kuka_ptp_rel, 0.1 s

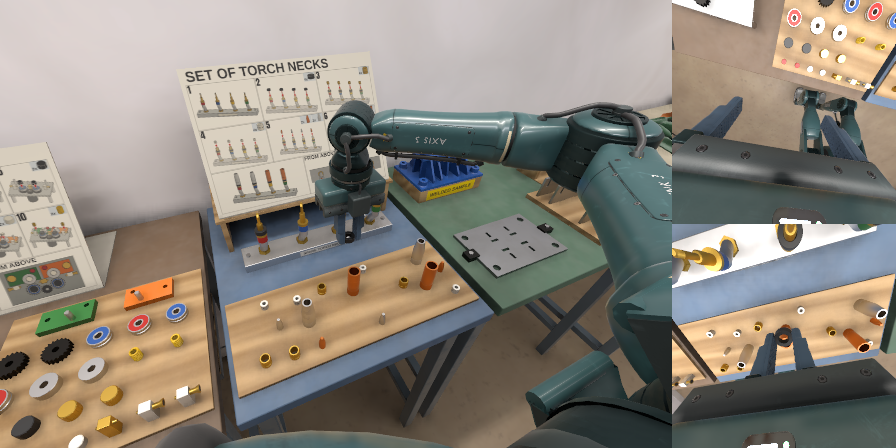R joints 89 48 -91 99 -90 88 -127, 474 -224 932, -1 0 -100, -2 -100 0, 22. L joints 5 107 11 124 113 -94 36, 314 364 1067, 0 0 -100, 0 -100 0, 110. Torso joints 379. Base. Head -24 41. Camera 106 -34 1315, 69 -31 -65, -41 -91 0

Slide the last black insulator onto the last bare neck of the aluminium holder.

R: PTP_REL {A1 0.65, A2 -3.71, A3 0.54, A4 -5.46, A5 0.51, A6 0.98, A7 -1.75}
R: GRIP(13.4)
